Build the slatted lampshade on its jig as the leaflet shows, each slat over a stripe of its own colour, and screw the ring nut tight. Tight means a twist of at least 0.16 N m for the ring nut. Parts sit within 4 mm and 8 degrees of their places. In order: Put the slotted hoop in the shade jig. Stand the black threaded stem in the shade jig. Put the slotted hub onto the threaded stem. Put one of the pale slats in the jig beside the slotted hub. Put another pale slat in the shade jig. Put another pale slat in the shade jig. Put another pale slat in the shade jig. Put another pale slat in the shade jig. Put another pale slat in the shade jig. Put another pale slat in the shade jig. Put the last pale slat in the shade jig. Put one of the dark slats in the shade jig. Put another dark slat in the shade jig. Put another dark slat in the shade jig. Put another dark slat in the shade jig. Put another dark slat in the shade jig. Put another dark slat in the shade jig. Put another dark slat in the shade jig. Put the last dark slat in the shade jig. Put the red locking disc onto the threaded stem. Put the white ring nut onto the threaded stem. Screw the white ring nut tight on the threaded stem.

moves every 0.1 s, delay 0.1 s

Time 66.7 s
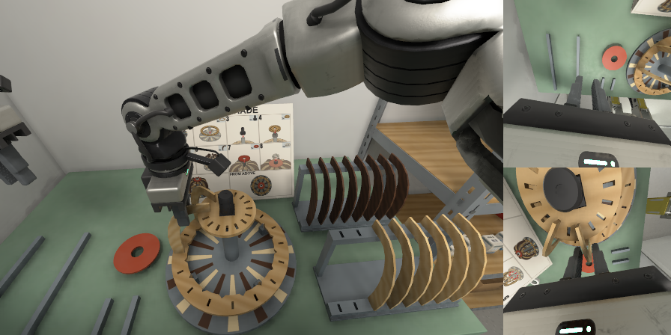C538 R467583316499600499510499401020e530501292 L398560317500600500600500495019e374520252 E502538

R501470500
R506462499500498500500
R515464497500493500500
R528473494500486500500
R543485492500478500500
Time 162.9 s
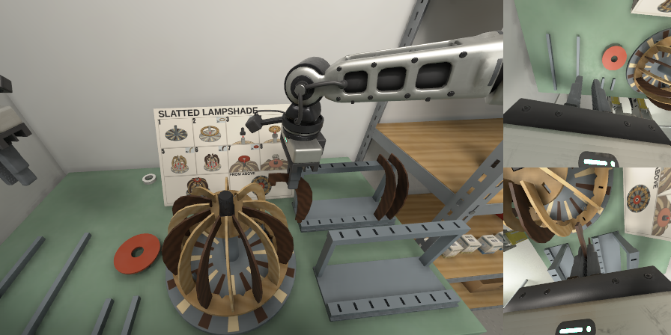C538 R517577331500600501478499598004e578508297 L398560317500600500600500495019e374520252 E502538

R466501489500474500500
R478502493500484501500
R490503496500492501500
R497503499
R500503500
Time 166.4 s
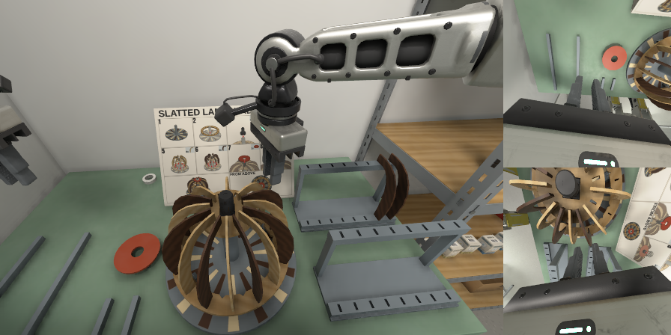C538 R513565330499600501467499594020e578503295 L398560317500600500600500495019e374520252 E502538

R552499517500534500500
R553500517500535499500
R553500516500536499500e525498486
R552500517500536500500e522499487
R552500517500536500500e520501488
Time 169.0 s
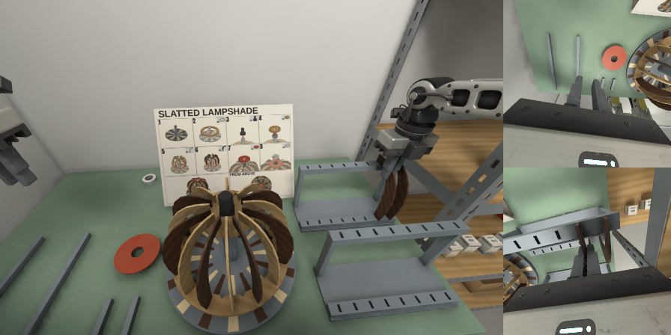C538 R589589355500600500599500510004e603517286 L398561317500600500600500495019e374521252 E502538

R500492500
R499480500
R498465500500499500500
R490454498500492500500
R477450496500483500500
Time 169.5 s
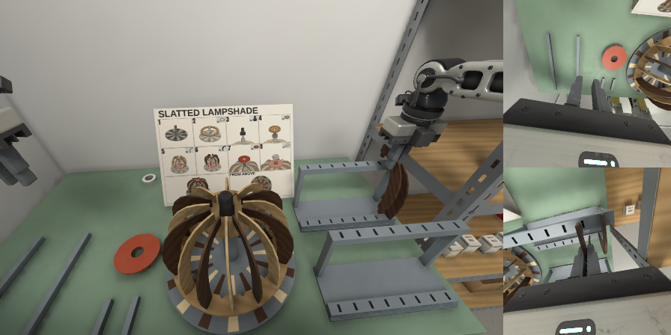C538 R588575355500600501599500515004e603512284 L398561317500600500600500495019e373521251 E502538

R464454495499474500500
R454462494499466500500
R449475494500462500500
R449488494500461500500
R449497495500460500500e481495511
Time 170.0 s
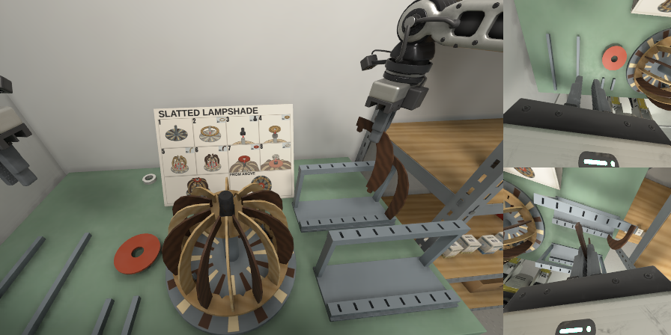C538 R564558352500600501573499569004e596504286 L398561317500600500600500495019e374521252 E502538

R450501496500460500500e479496512
R450500496500460500500
R451501495500460500500
R452500495500459500500
R452500495500459500500
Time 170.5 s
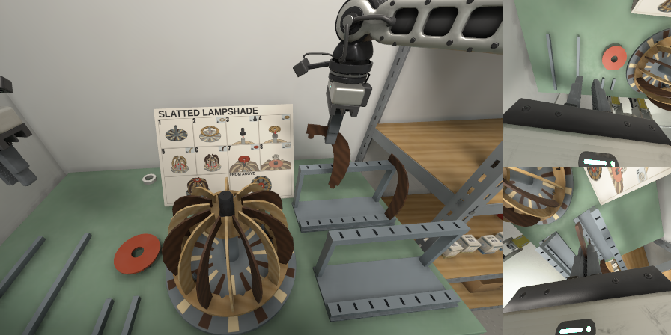C538 R538559349501600501506499600004e584504293 L398561317500600500600500495019e374521251 E502538

R452500494500459501500
R452500492500459501500
R453501491500459500500e470501508
R454501490500459500500
R454505488500459500500
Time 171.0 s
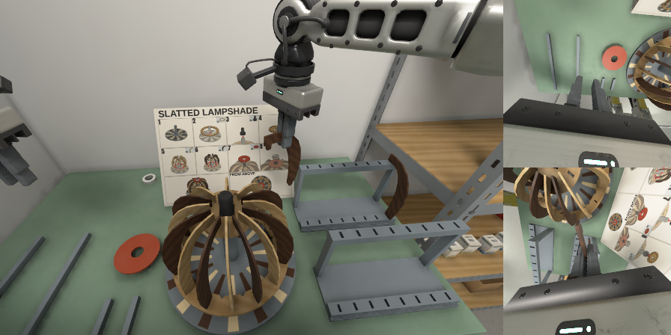C538 R512558344500600500435500576004e568505298 L398560317500600500600500495019e374520252 E502538

R455512487500460500500
R461523487500465500500
R470534489500473501500
R482537493500484501500
R492533497500493500500
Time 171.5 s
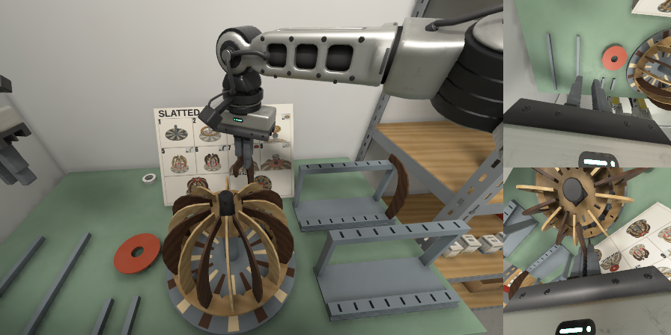C538 R494572338499600500405499530004e557513302 L398560317500600500600500495019e374520252 E502538

R498523500
R500513500
R501505500
hold
hold
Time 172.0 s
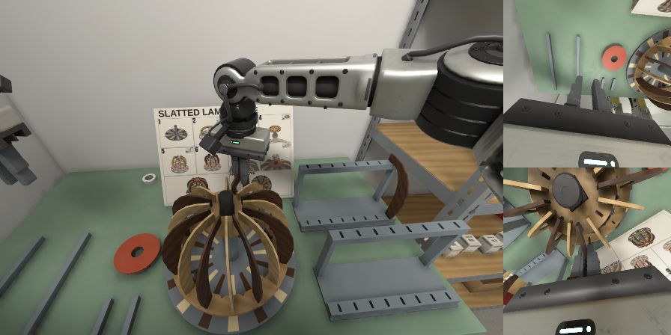C538 R494579338500600500404500529004e556516303 L398560317500600500600500495019e374520252 E502538

hold
R500501500
R500504500500500501500
R500506500
R500506500
R500505500
R500505500
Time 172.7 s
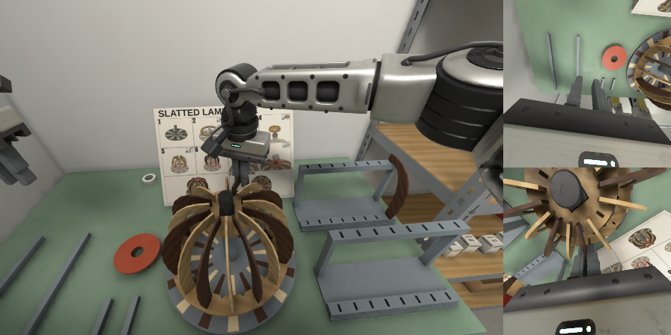C538 R494581338499600500404499529004e557518303 L398560317500600500600500495019e374520252 E502538

R500506500
R500506500
R500505500
hold
hold
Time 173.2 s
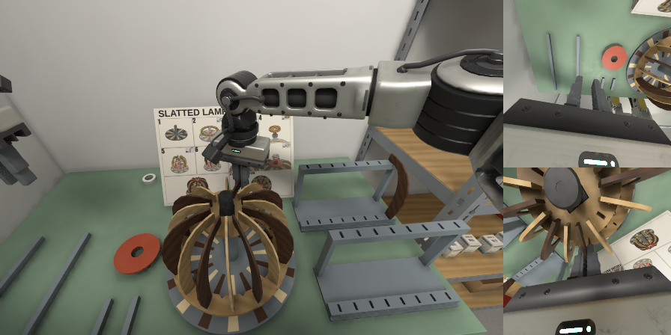C538 R494583338499600500404499529004e557519303 L398560317500600500600500495019e374520252 E502538

R500501500500500500516
hold
hold
hold
R500498500
R500494500
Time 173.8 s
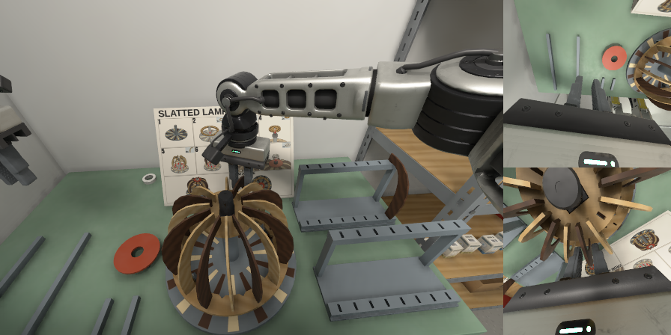C538 R494584338499600500404499529020e557519303 L398560317500600500600500495019e374520252 E502538

R500485500
R500470501e499482496
R504461501500503500500
R513462501500510500500
R525472503500519500500
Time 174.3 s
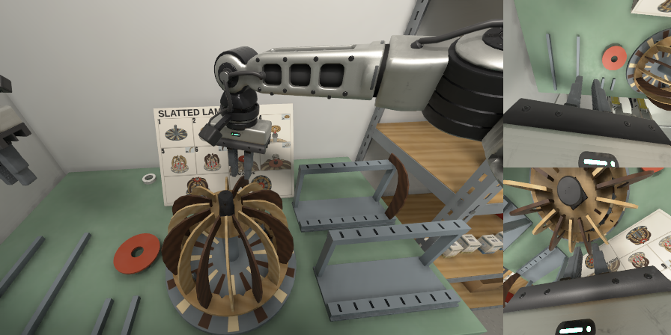C538 R495570338499600500405499532020e559511301 L398560317500600500600500495019e374520252 E502538

R538485505500528500500
R547495506499535500500
R550499507499539500500
R551500508500540499500
R551501508500540499500e532494488
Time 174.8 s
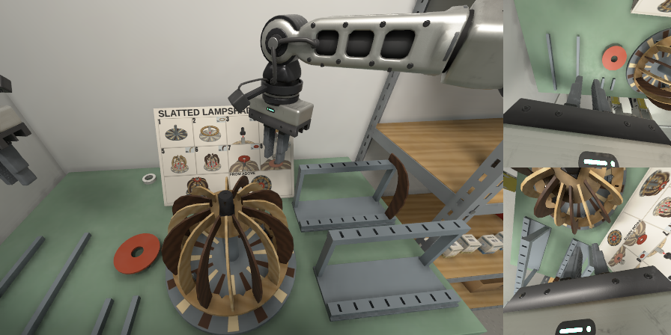C538 R517564342499600501439499579020e577507297 L398560317500600500600500495019e374520251 E502538

R550500508500539500500
R550500508500539500500
R550500509499540500500
R550500509499540500500
R551500509500539500500
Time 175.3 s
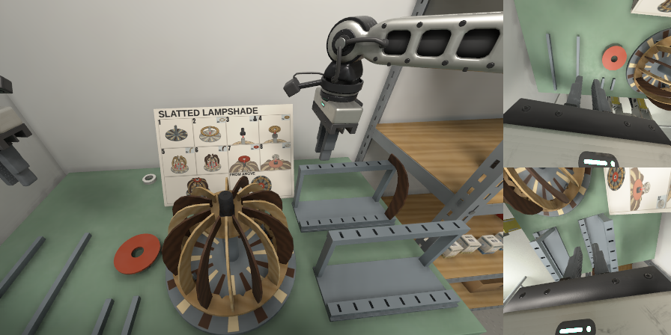C538 R544565346499600500508500600020e592507290 L398561317500600500600500495019e374521251 E502538

R551500509500539499500e518499487
R551500509500539499500e515499489
R550500509500539500500e514501490
R552501509500539500500
R552502509500538500500
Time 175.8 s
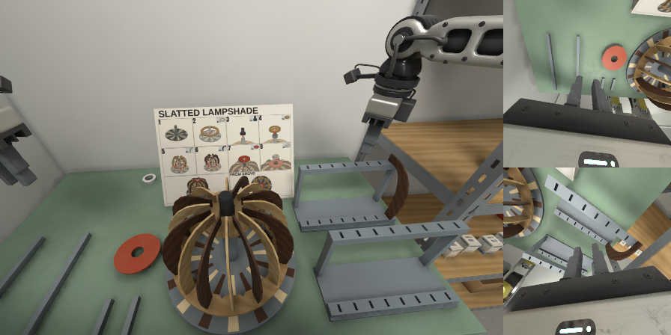C538 R571565351500600500573500569020e600507284 L398561318500600500600500495019e374521251 E502538

R551507509500537500500
R549517508500535500500
R541528507500529500500
R526538505500518499500
R512541503500508499500
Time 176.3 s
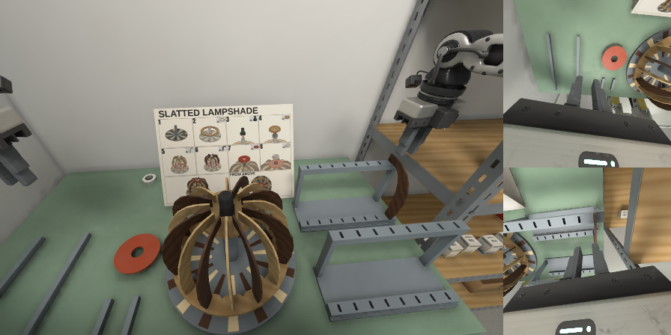C538 R596574355499600500599501514020e604514284 L398561317500600500600500495019e373521251 E502538

R504537501
R501528500
R500517500
R499508500500500500500
hold
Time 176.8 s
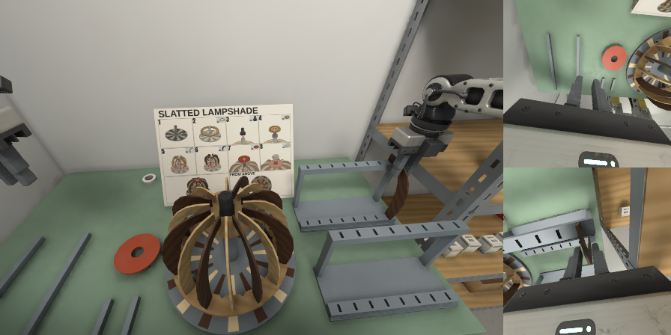C538 R598589356500600500599500510020e604520285 L398561317500600500600500495019e374521251 E502538

hold
hold
R500499500500500500480
hold
hold
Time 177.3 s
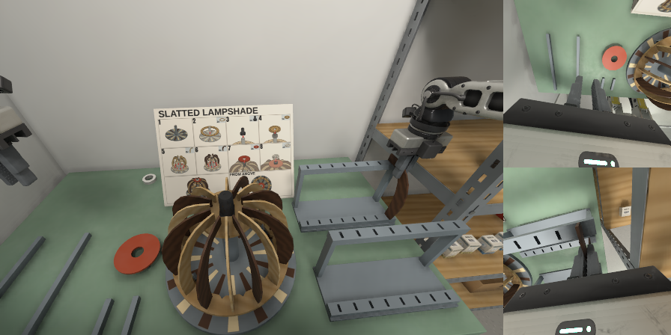C538 R598589356500600500599500510004e604520285 L398561317500600500600500495019e374521251 E502538

hold
R500499500
R500494500
R500485500e499490498
R499470500500499500500
R494457499500495500500
R483450498500485500500
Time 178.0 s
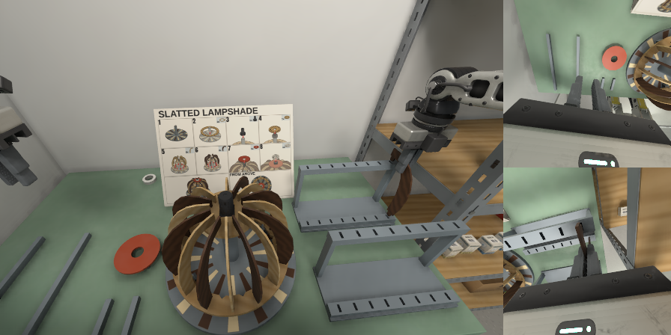C538 R597580356500600500599500511004e604515284 L398561317500600500600500495019e373521251 E502538

R471449497500475500500
R460448496500467500500
R453450496500462500500
R450454497500460500500
R449463497499460500500e475481508
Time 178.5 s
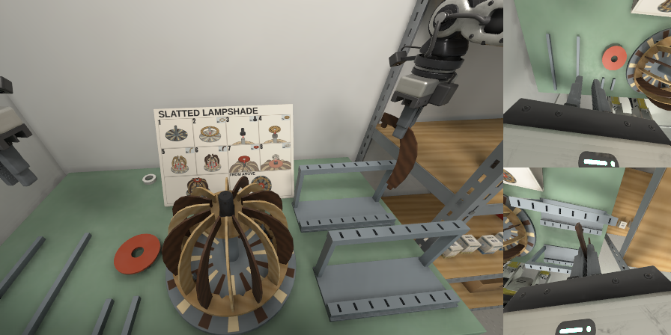C538 R578553354500600501579499562004e597503285 L398561317500600500600500495019e374521252 E502538

R449477498499461500500
R449489498500461500500
R448497498500461500500
R448500497500461500500
R447501497500461500500
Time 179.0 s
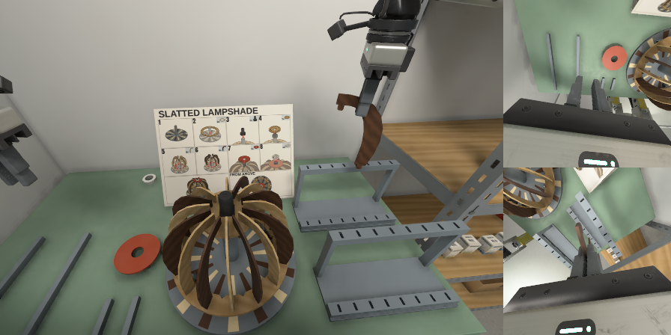C538 R551544353500600500518500598004e584500291 L398561317500600500600500495019e373521251 E502538

R447500497500461500500
R448500497500462501500
R448500496500461501500
R449500495500461500500
R450500494501461500500e465500506
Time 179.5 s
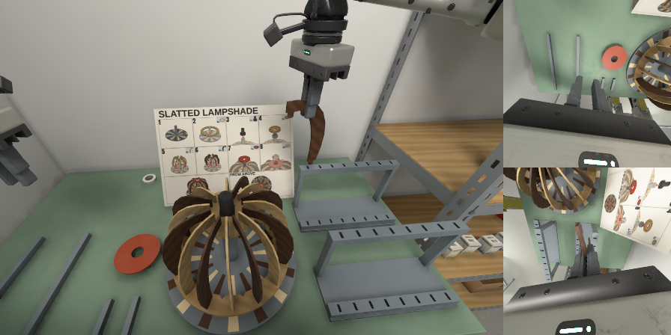C538 R523544350500600500448500585004e567501297 L398561317500600500600500495019e373521251 E502538

R451501493500460500500e465502503
R452500491500459501500e464503503
R453500490500459501500
R456500488501459500500
R458502486500458500500
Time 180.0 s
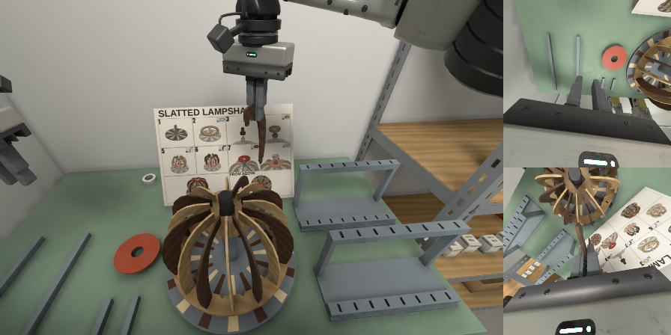C538 R497544346499600500404499527004e548502298 L398560317500600500600500495019e374520251 E502538

R461507485500458500500
R465517484500460500500
R472527485500466500500
R482538489500477500500
R491545494500488501500
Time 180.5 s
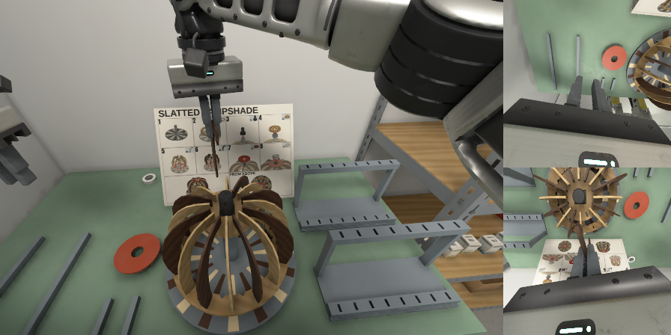C538 R479552337500600500409500459004e539509298 L398560318500600500600500495019e374520252 E502538

R497548498500495501500
R500546500
R500538500
R500527500
R501516500
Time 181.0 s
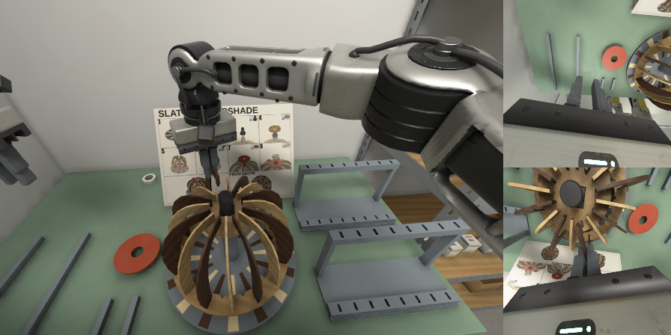C538 R477575336499600500412499452004e541519301 L398560317500600500600500495019e374520251 E502538

R500508500
R500503500
hold
hold
hold
R500501501
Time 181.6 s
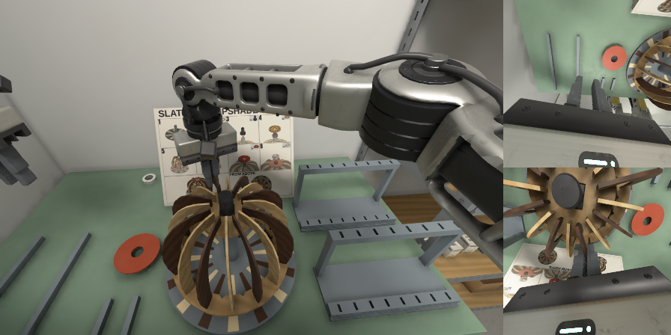C538 R478579336499600500412499453004e541520302 L398560317500600500600500495019e374520252 E502538

R500503501
R500505501
R500506500
R500506500
R500506500
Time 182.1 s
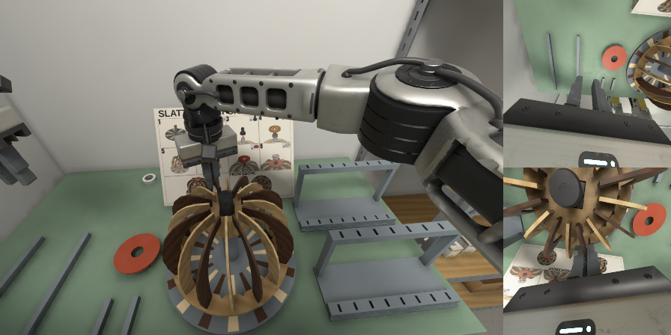C538 R478581337499600500412499453004e541521302 L398560317500600500600500495019e374520252 E502538

R500506500
R500506500
R500504500e499499500
Re498497500
hold
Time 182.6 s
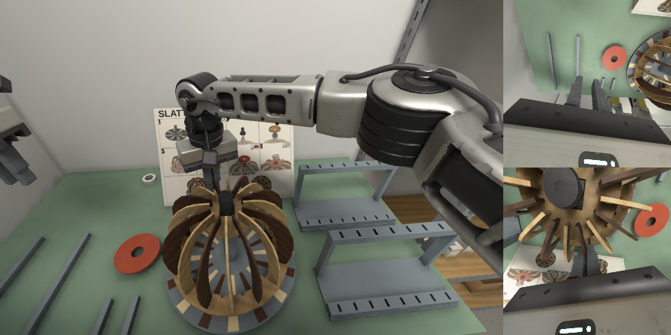C538 R478584337499600500412499453004e541522302 L398560318500600500600500495019e374521252 E502538

R500501500
hold
R500501500500500500516
hold
hold
hold
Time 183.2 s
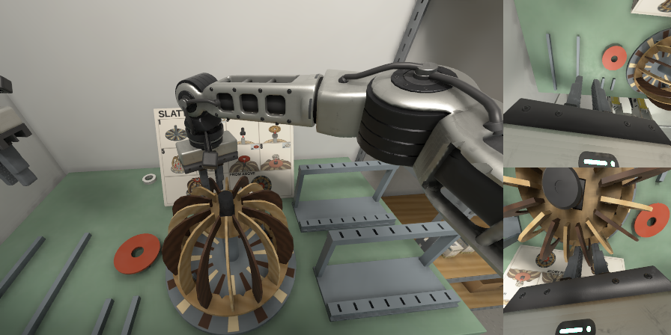C538 R478584337499600500412499453020e541522302 L398561317500600500600500495019e374521251 E502538

R500498500
R500494500
R500483500 L503500500500500500540
R500469500 L507499500500500500540
R506459499500501500500 L520501500500500500540
R515455497500502500500 L536506501500500500540
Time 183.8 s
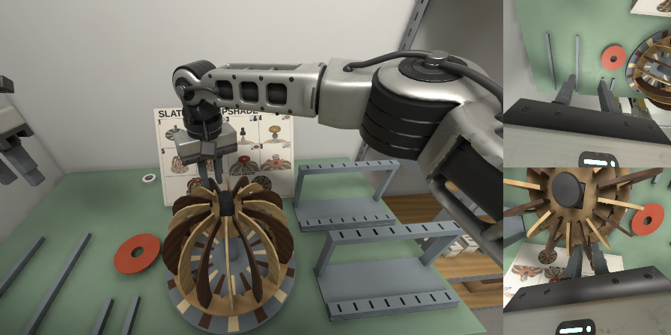C538 R478574337499600500412499453020e542516301 L401560318500600500600500495059e374520253 E502538

R530462495500504500500 L549515502500500500540
R546474492500506500500 L555526502500500500516
R557486490499508500500 L548536501e511493524
R561494490499508500500 L534543500e509497519
R561499489500508499500 L519547500
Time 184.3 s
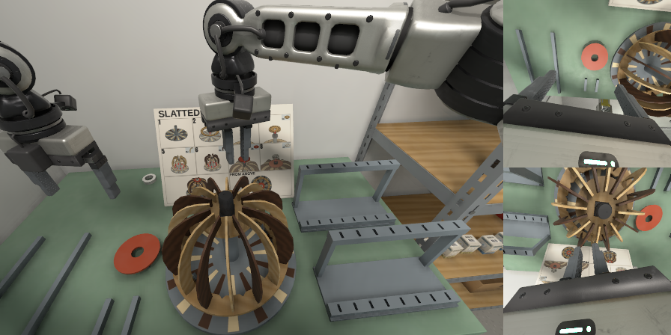C538 R499559333499600500408499462020e567508299 L425573318499600500600501495110e379516264 E502538

R561501489500508499500e557496483 L507548500
R561501489499509499500 L501548500e500517507
R562501489499509500500 L500548500e500520507
R562501489499508499500 L499548500
R562501489500508499500 L500545501
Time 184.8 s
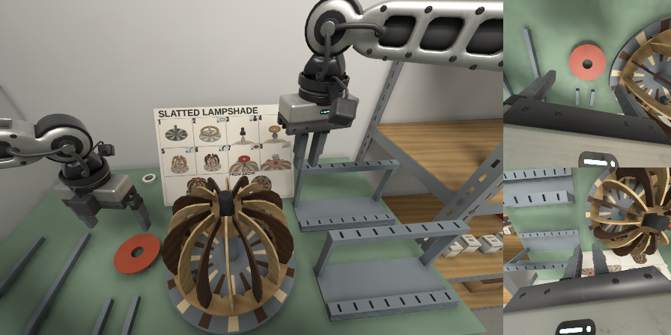C538 R532559327499600500403499477020e596508288 L428599318500600499600500495110e380524270 E502538

R560501489500508499500 L500540500
R558502489499508500500 L500532500e502516506
R549502491499507500500 L500521500
R534502494 L499512500
R518502497500502499500 L500505501
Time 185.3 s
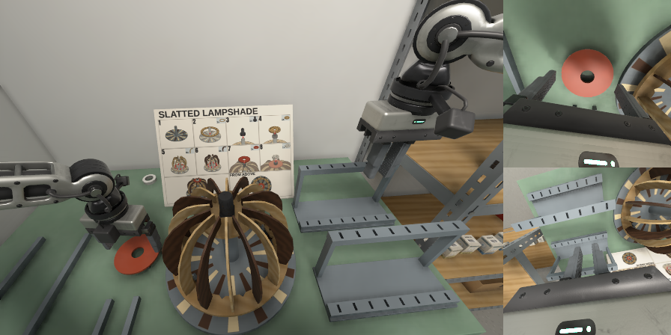C538 R561561322499600500401499490020e614513272 L428617318500600500600500495110e382530273 E502538

L500502500
hold
R500500500
hold
L500501500
L500504499
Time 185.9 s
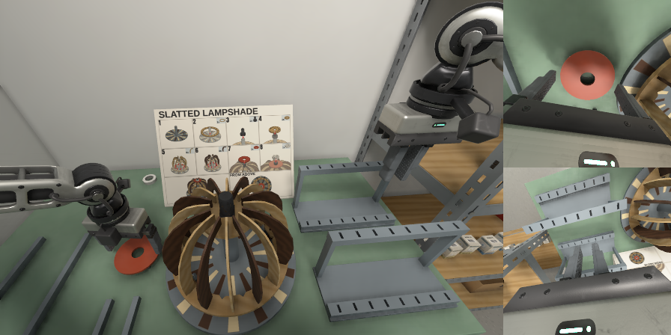C538 R564561322500600500400500491020e615514271 L428617318500600500600500495110e382531273 E502538

L500507499
L500507499
L500506500501500500500
L500505500
L500504500
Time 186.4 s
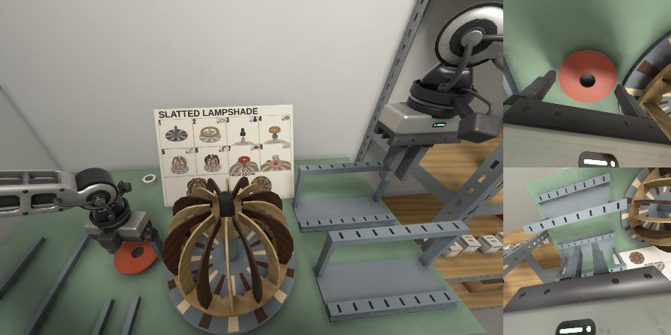C538 R564561322500600500400500491020e615514271 L428621318500600501600500495110e382532274 E502538

hold
L500501500500500500460
L500501500500500500460
L500500500500500500460
L500500500500500500490
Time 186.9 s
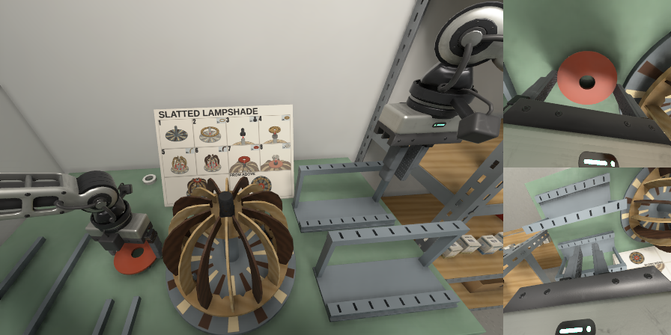C538 R564561322500600500400500491020e615514271 L428621318500600501600500495104e382532274 E502538

L500499500500500500490
L500496500500500500490
L500488500
L500477500
L500467500
L500461500
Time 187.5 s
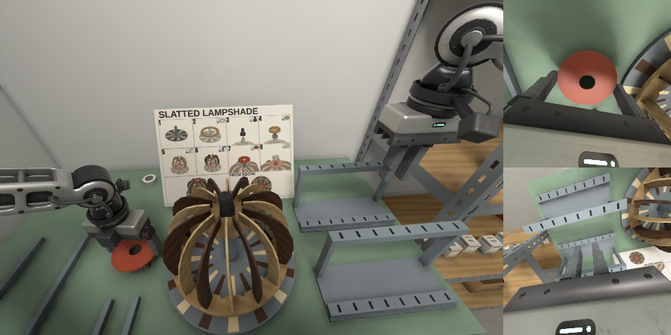C538 R564561322500600500400500491020e615514271 L428614318500600501600500495104e381529271 E502538

L500459500
L500458500e497486492
L505458499
L511458498
L523458497
